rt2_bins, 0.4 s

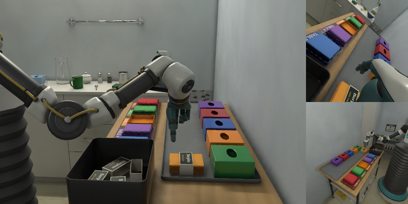R 545 -339 132, 0 0 -100, 63 78 0, 91, tips 15 -6 125, 24 100 126, 7 100 125, -10 40 66, -21 39 59. Base. Camera -16 -1022 486, 55 79 -28, 82 -58 -1

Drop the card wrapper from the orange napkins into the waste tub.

0 128 127 112 128 128 128 0 128 123 127 128 133 127 128 133 128 128 128 128 128 128 128 128 128 128
